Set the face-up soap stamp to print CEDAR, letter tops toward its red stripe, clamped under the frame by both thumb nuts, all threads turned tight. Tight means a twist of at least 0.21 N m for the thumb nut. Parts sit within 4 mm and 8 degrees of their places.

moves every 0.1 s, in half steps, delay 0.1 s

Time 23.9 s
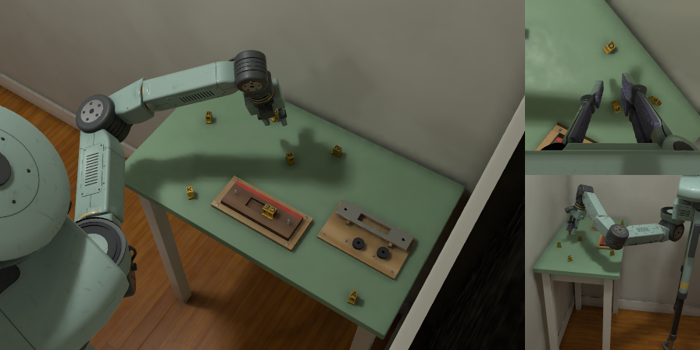C556 R502771485517595525595477522029e407744461

R508512566464438514500e582460491
R507532557473452510500
R505544542484470505500
R502540522495486503500
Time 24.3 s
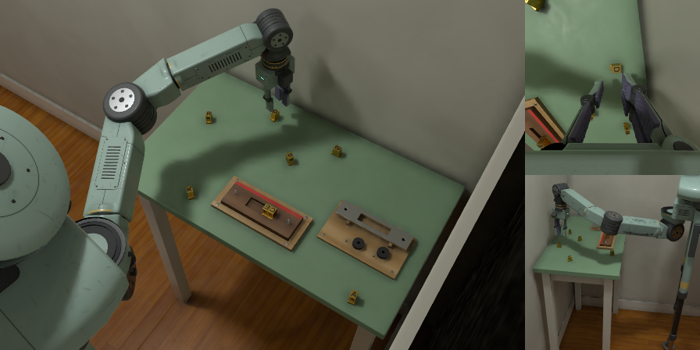C556 R504775501501600501571499570030e427737459

R502526506
R501512502
R500506500502502499500
hold
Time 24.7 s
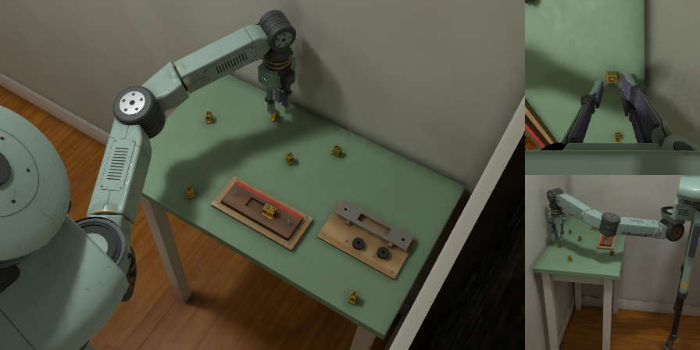C556 R504780503500600500569500572030e427738460

hold
R500500500
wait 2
R500516500
R500530500500502500494
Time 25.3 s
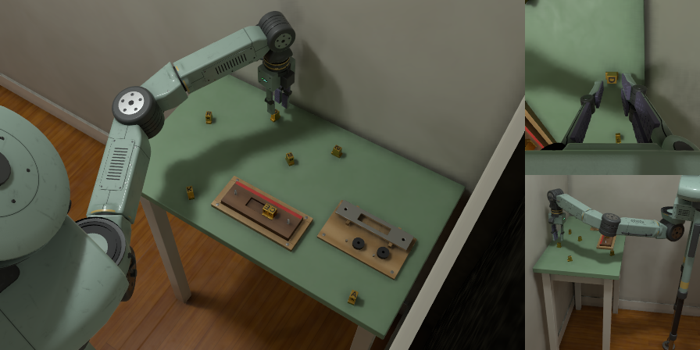C556 R504781503500600500569500572030e426739460

R500532500
R500522500
R500510500
hold
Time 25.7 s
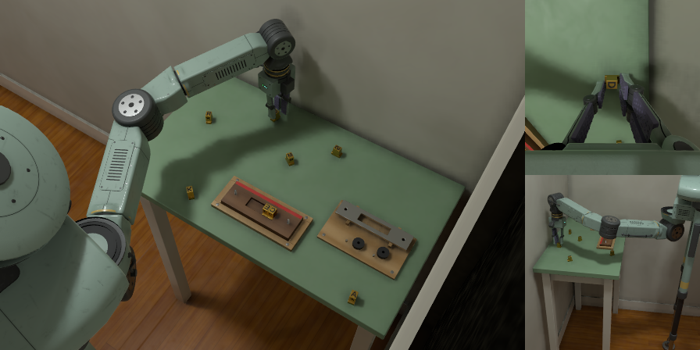C556 R504786503500600500570500571024e426741460

hold
R500500500500500500490
hold
hold
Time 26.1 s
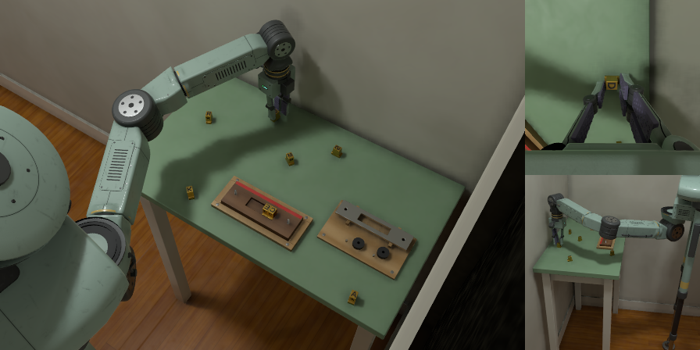C556 R504787503500600500570500571023e426742460

hold
hold
R500500500500500500494
hold
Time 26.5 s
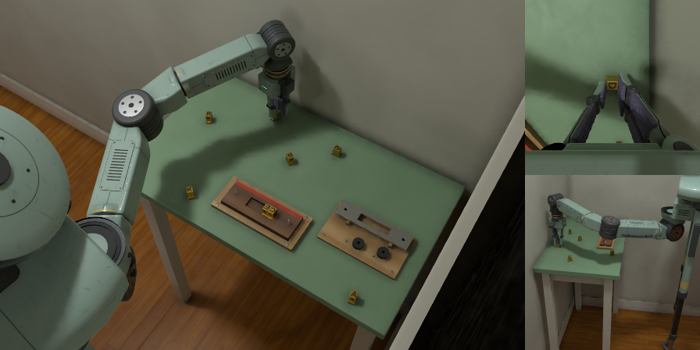C556 R504787503500600500570500571017e426742460

hold
R500472500
R499442498500504500500
R497418492505528497500
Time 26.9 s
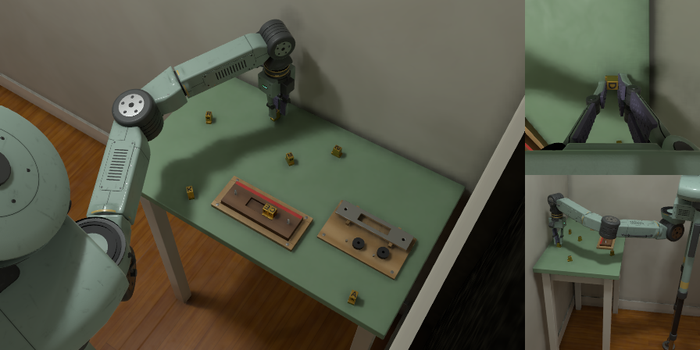C556 R504783503500600500570500571017e426738460

R498412482513554494500
R495438465527564490500
R492472446536564486500
R489490434539568487500e400512499
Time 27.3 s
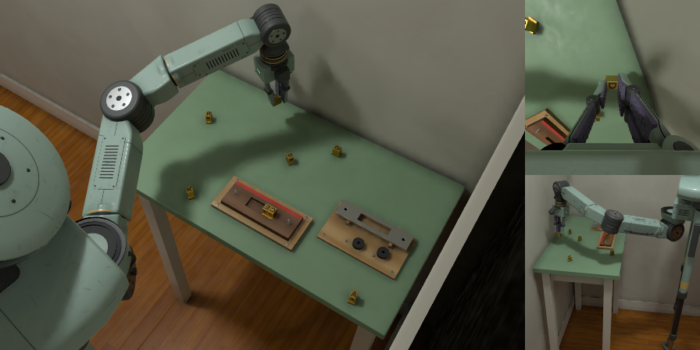C556 R503768498506599511590489543017e419732459

R490494424545580493500
R488498418542588502500
R488500413532594517500
R487502416524594530500
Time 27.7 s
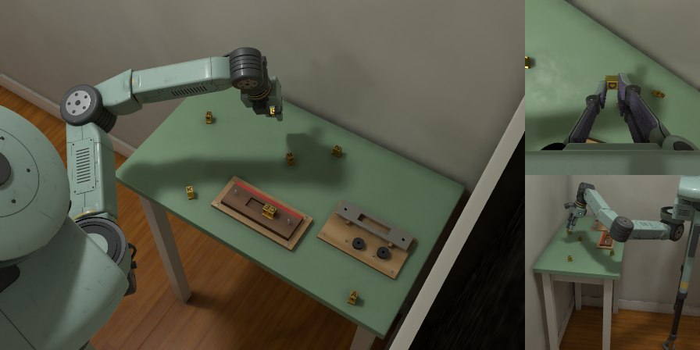C556 R501766482525591534596481480017e398734458

R489502415521596534500
R486500414519596533500
R486500414512596535500
R486502414501594539500e525498506
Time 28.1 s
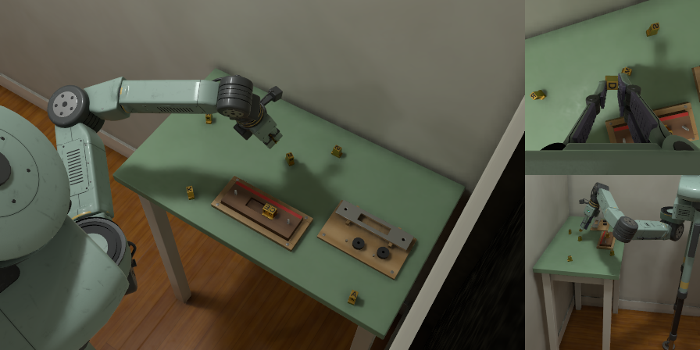C556 R498767463527591531559510420017e394732456

R485502413488592545500e550502511
R483502409480590548500e555480505
R484502406477586543500e554468499
R486514414481574531500e547490503
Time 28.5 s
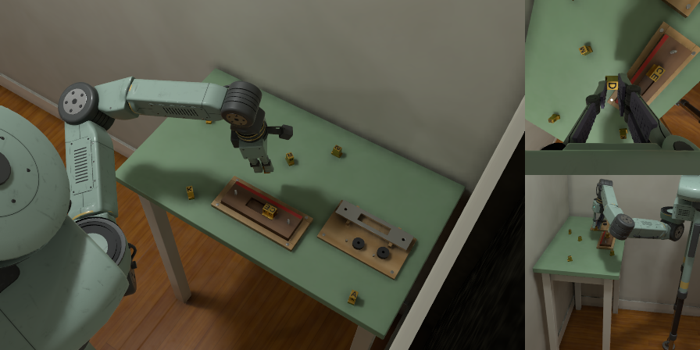C556 R494767441509599508480510403017e405728457

R490544440491556515500e527520509
R495556465496536505500e505512504
R498546482497516502500e494496499
R500526496e494496499
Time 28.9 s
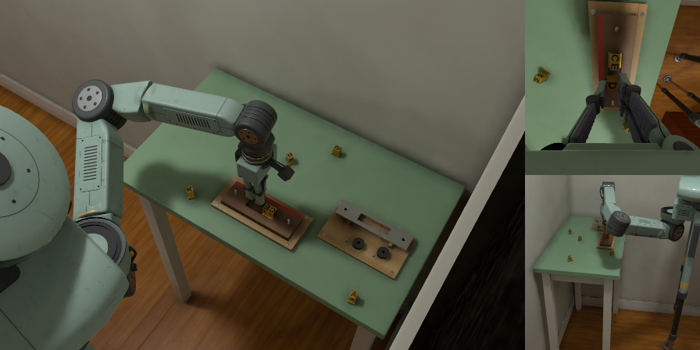C556 R492775430500600501446501416017e408730458

R500512500e496502500
R501506502
hold
hold
